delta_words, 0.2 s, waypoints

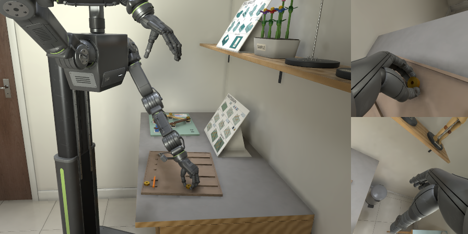R -37 76 831, 0 100 0, 96 0 -29, 81, tips 13 -10 103, 18 89 104, 3 90 105, -11 90 102, -24 88 86. L 77 634 1040, 0 100 0, -87 0 50, 19, tips 13 -22 104, 20 -53 105, 5 -54 105, -8 -34 55, -18 -33 49. Base. Camera 657, 1 30 95, 100 -3 0

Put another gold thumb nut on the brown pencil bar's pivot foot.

R right 0 L up 1 close 16t501485496i499506499m500506498r500500497l501500498 B500500500
